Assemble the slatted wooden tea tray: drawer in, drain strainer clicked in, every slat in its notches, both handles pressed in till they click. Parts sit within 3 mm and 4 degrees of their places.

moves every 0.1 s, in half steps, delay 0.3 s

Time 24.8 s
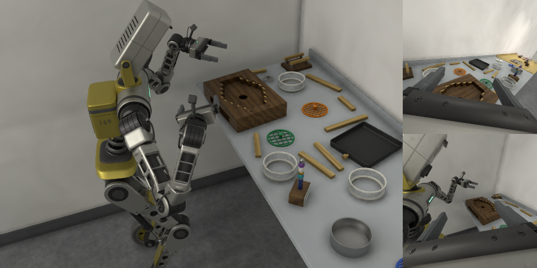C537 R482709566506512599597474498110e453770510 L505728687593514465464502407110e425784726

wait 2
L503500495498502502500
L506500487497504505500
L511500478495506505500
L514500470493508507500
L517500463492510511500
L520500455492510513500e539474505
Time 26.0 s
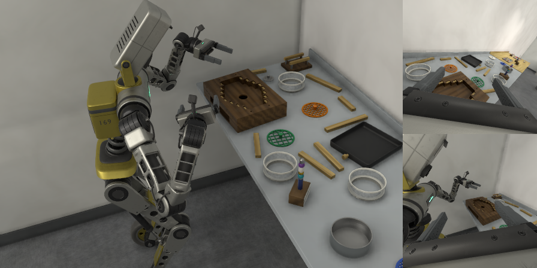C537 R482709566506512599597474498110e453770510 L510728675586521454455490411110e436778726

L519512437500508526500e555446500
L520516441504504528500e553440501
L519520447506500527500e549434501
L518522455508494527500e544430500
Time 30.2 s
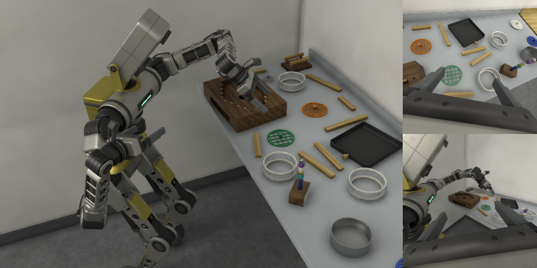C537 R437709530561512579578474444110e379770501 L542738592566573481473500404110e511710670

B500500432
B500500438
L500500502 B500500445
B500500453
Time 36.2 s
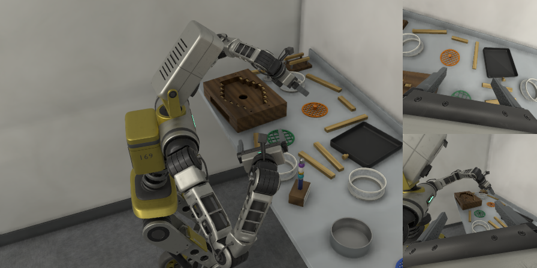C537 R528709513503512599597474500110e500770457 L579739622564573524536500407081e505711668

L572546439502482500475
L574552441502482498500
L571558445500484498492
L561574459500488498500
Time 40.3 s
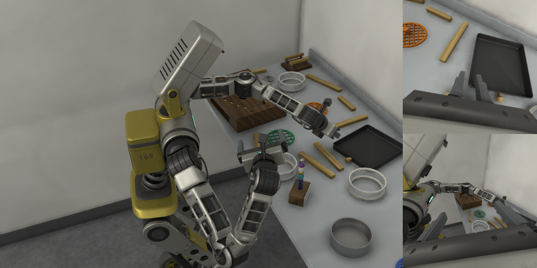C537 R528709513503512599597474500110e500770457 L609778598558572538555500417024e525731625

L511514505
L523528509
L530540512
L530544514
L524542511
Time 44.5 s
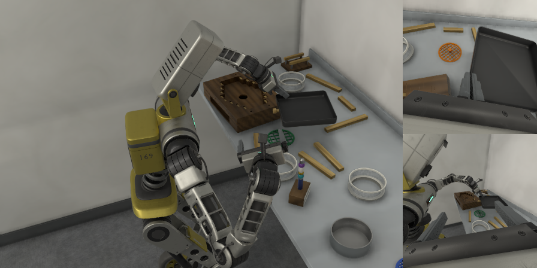C537 R528709513503512599597474500110e500770457 L568756636569573502503501400003e482722689

B498500502
L500498498 B490500512
B477499528
L494496501 B463499545
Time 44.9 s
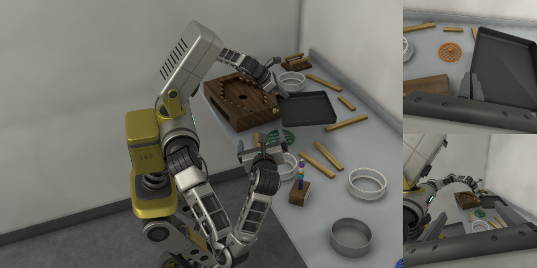C537 R528709513503512599597474500110e500770457 L567756636569573502503500400003e481722689

R494498501 L494494503 B453498557
L496496503 B446497566
R500500500 B443496570
B444496569
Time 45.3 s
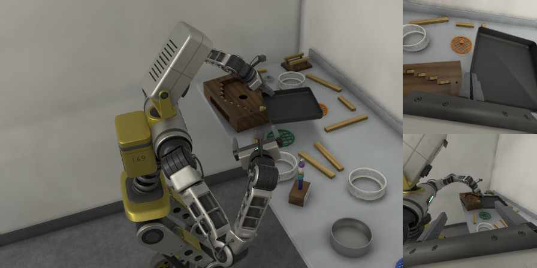C537 R520709520491512599596474512110e499770461 L544756647568573510515500401003e453723689

B449497563
B457498554
B467498541
B480499525
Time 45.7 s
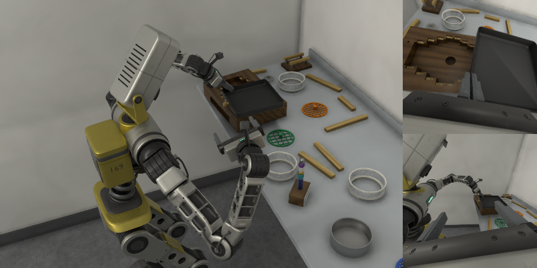C537 R503709530470512595591474532110e496770467 L498756660564572525536500407003e405723681

L504500497
R504502499 L506500499
hold
hold
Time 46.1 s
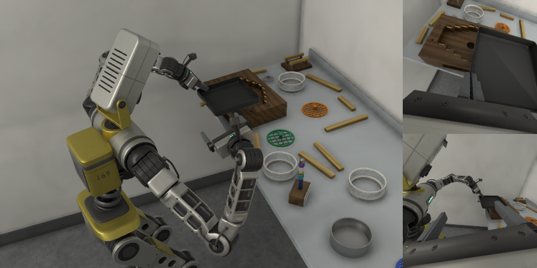C537 R498709532464512592589474538110e495770469 L485755661563572529542500409003e386723675

hold
hold
L484504504
L463508511
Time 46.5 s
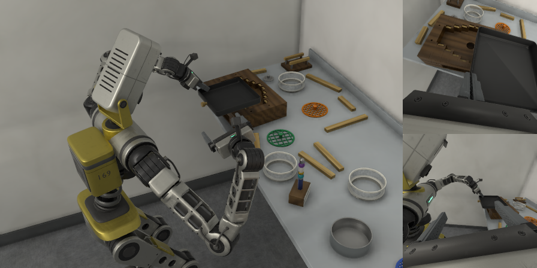C537 R498709532464512593589474538110e495770469 L486756661562573529542500409003e387722675

L440514521
L425518525
L409524529498500498500
L403526530
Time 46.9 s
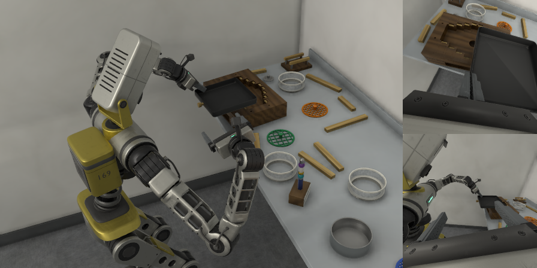C537 R498709532464512593589474538110e495770469 L477758664563572529542500409003e379724675

L403534530498500498500
L413542529
L437560523
L466574515
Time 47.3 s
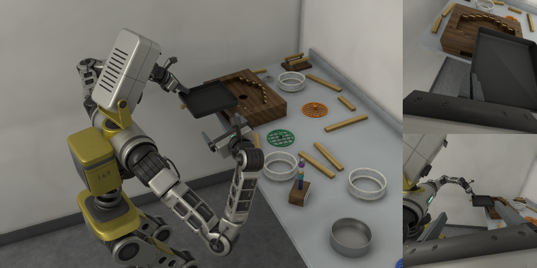C537 R498709532464512593589474538110e495770469 L459764669563572528541499409003e354729670

L489582506
L500578502
L507558503
L511536505
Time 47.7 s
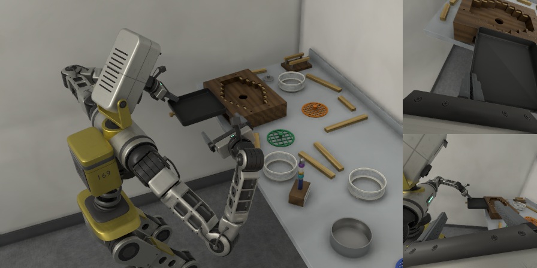C537 R498709532464512593589474538110e495770469 L450779673563572528541499409003e344731665

L515516506
L519504507
L521498507
L520498509
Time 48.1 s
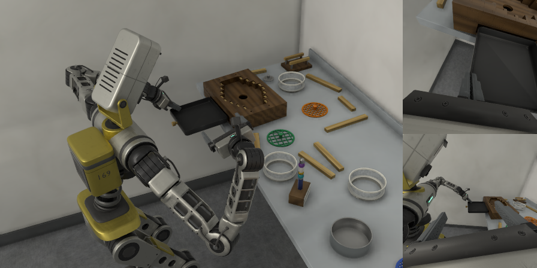C537 R498709532464512593589474538110e495770469 L452788674563573528541499409003e348732667

hold
hold
L500498500
hold
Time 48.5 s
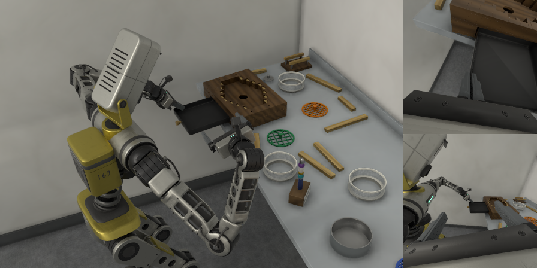C537 R498709532464512593589474538110e495770469 L456788675563572528541499409003e351733668

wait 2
L515498504
L530498512
L545500518
L553500521e551496521
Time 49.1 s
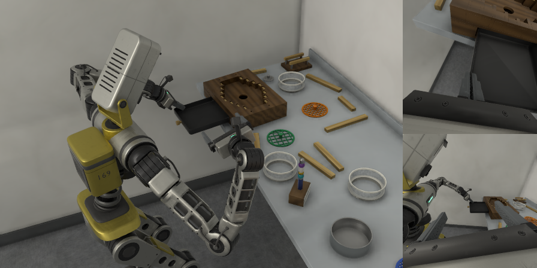C537 R498709532464512593589474538110e495770469 L458788676563572528541499409003e352733669

L562498525e563496519
L571498530e569496518
L571498530
L567500529
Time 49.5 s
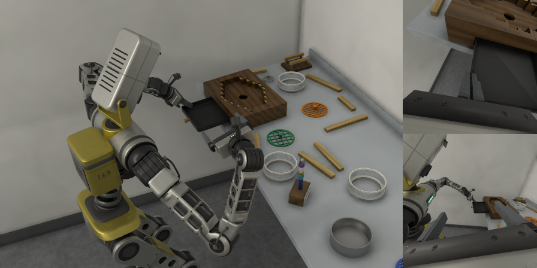C537 R498709532464512593589474538110e495770470 L470788682563573528541499409003e364732673

L554500523
L536500515500500498513
L517500506
L506500501
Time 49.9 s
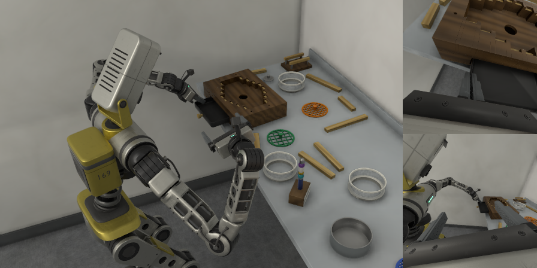C537 R498709532464512593589474538110e495770469 L483788687563573528541499409003e377733676

hold
L498498500
L496484499
L491468495
L488454486
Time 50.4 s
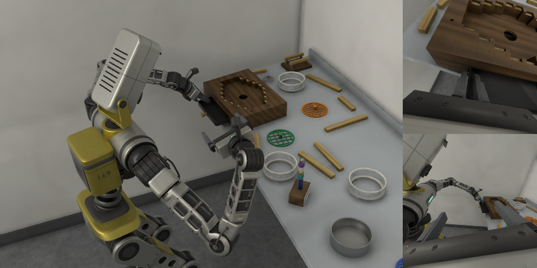C537 R498709532464512593589474538110e495770469 L484788688563572528541499409016e379733676

L486450470500502500509
L484470442
L482494414500500502507e500490498
L482508400
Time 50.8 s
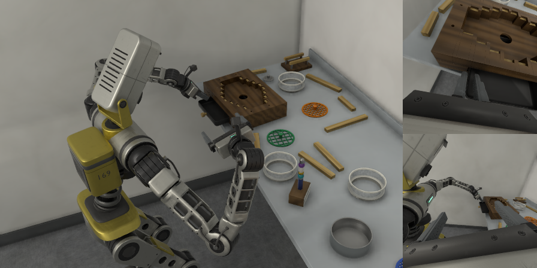C537 R498709532464512593589474538110e495770469 L482779684564572528541499409025e376731675

L484512403502500500500
L490530431
L496544460
L502548484
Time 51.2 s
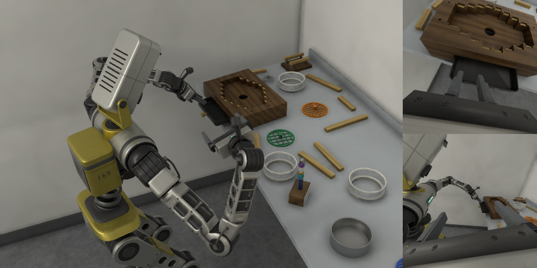C537 R498709532464512593589474538110e495770469 L479779667563572528541500409032e377730676

L505538495
L517522508
L531508516
L541500518
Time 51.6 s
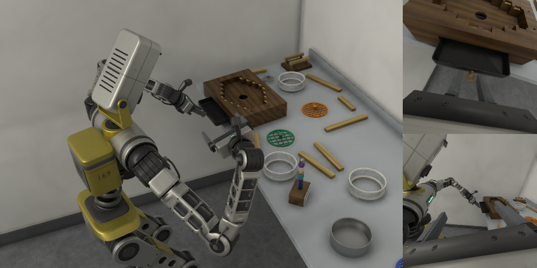C537 R498709532464512593589474538110e495770469 L478788660563572528541500409032e380734676

L548498521
L549498521e542490498
L545500520e540494496
L533500516e530498496
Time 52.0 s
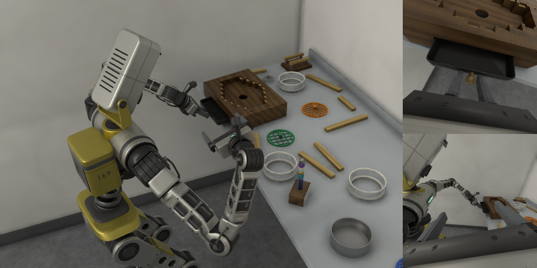C537 R498709532464512593589474538110e495770469 L485789663563572528541500409032e387734676

L521502509
L517498508
L513500506
L509500505
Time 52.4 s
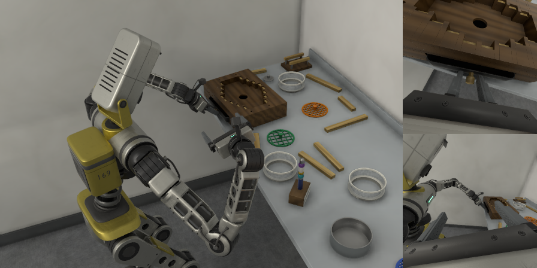C537 R498709532464512593589474538110e494769470 L494789667563572528541500409032e393733675

hold
L500500500
hold
L496498499
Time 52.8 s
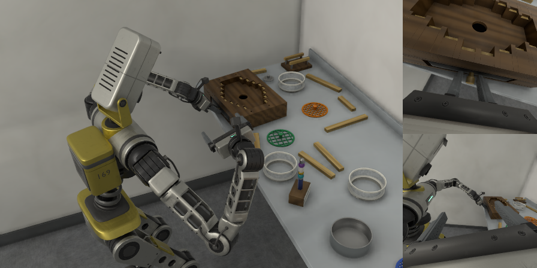C537 R498709532464512593589474538110e494770470 L496789668563572528541500409032e395734675

L485492494
L476482489
L474462488
L478438489
L487414496
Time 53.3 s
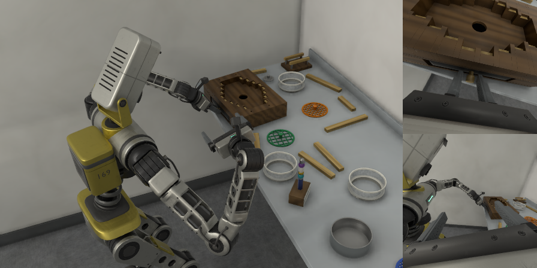C537 R498709532464512593589474538110e494770470 L493787667563572528541500409032e392733675

L494400501e488458500
L493396509500498502500e488456500
L487406520499498504500e484462498
L471436549497496507500e465478499
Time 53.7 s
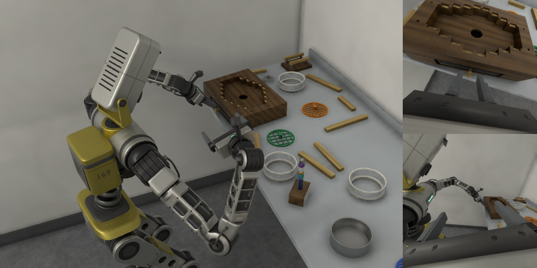C537 R498709532464512593589474538110e494770470 L490773665563572528541500409032e388727676

L454468575495492507500e449494499
L442488589495492509500
L439498594493492511500
L439504594493490511500
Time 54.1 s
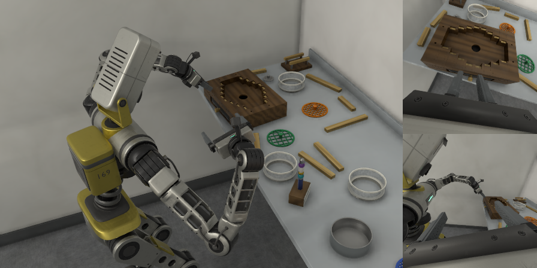C537 R498709532464512593589474538110e494770470 L485757673560574529543500410032e381721675

L441504593495490509500
L439502594495492509500
L439502594495492511500
L439502594495490511500
